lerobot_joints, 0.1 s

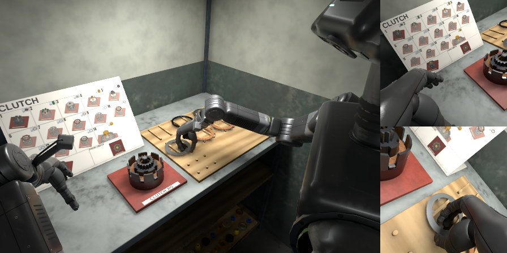R joints 33 46 -23 110 38 -80 28, 511 -291 777, -4 -1 -100, 100 5 -4, 20, tips 15 29 124, 23 64 125, 7 64 125, -10 40 66, -21 39 60. L joints 59 22 -19 84 58 -91 4, 593 147 901, -17 -30 -94, -87 49 0, 96, tips 15 12 123, 21 -106 124, 4 -106 125, -13 -107 122, -28 -104 102. Torso joints 210. Base. Camera 132 371 1349, 41 -74 -52, -87 -50 2
{"right_j1.pos": 33.0, "right_j2.pos": 45.6, "right_j3.pos": -23.4, "right_j4.pos": 110.3, "right_j5.pos": 37.8, "right_j6.pos": -80.3, "right_j7.pos": 28.3, "right_grip.pos": 21, "right_thumb_x.pos": 15.0, "right_thumb_y.pos": 29.4, "right_thumb_z.pos": 124.5, "right_index_x.pos": 23.5, "right_index_y.pos": 64.4, "right_index_z.pos": 125.4, "right_middle_x.pos": 6.5, "right_middle_y.pos": 64.4, "right_middle_z.pos": 125.5, "right_ring_x.pos": -9.9, "right_ring_y.pos": 40.3, "right_ring_z.pos": 65.9, "right_little_x.pos": -21.3, "right_little_y.pos": 38.9, "right_little_z.pos": 59.6, "left_j1.pos": 59.2, "left_j2.pos": 21.9, "left_j3.pos": -19.0, "left_j4.pos": 83.8, "left_j5.pos": 58.4, "left_j6.pos": -91.3, "left_j7.pos": 4.3, "left_grip.pos": 100, "left_thumb_x.pos": 15.1, "left_thumb_y.pos": 12.0, "left_thumb_z.pos": 123.1, "left_index_x.pos": 21.1, "left_index_y.pos": -105.7, "left_index_z.pos": 124.2, "left_middle_x.pos": 4.0, "left_middle_y.pos": -106.2, "left_middle_z.pos": 125.3, "left_ring_x.pos": -12.6, "left_ring_y.pos": -106.9, "left_ring_z.pos": 121.5, "left_little_x.pos": -28.1, "left_little_y.pos": -104.4, "left_little_z.pos": 102.2, "t1.pos": 210.3, "forward.pos": 0.0, "left.pos": 0.0, "turn_left.pos": 0.0}

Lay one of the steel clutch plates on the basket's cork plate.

{"right_j1.pos": 32.9, "right_j2.pos": 45.6, "right_j3.pos": -23.5, "right_j4.pos": 110.2, "right_j5.pos": 37.7, "right_j6.pos": -80.4, "right_j7.pos": 28.4, "right_grip.pos": 13, "right_thumb_x.pos": 15.0, "right_thumb_y.pos": 34.4, "right_thumb_z.pos": 124.5, "right_index_x.pos": 23.5, "right_index_y.pos": 59.3, "right_index_z.pos": 125.4, "right_middle_x.pos": 6.5, "right_middle_y.pos": 59.4, "right_middle_z.pos": 125.5, "right_ring_x.pos": -10.0, "right_ring_y.pos": 40.3, "right_ring_z.pos": 65.7, "right_little_x.pos": -20.5, "right_little_y.pos": 39.0, "right_little_z.pos": 59.2, "left_j1.pos": 59.2, "left_j2.pos": 21.9, "left_j3.pos": -19.0, "left_j4.pos": 83.7, "left_j5.pos": 58.4, "left_j6.pos": -91.3, "left_j7.pos": 4.3, "left_grip.pos": 100, "left_thumb_x.pos": 15.0, "left_thumb_y.pos": 12.0, "left_thumb_z.pos": 123.1, "left_index_x.pos": 21.1, "left_index_y.pos": -105.6, "left_index_z.pos": 124.2, "left_middle_x.pos": 4.0, "left_middle_y.pos": -106.2, "left_middle_z.pos": 125.3, "left_ring_x.pos": -12.6, "left_ring_y.pos": -106.9, "left_ring_z.pos": 121.5, "left_little_x.pos": -28.2, "left_little_y.pos": -104.4, "left_little_z.pos": 102.2, "t1.pos": 210.2, "forward.pos": -0.1, "left.pos": 0.0, "turn_left.pos": 0.0}
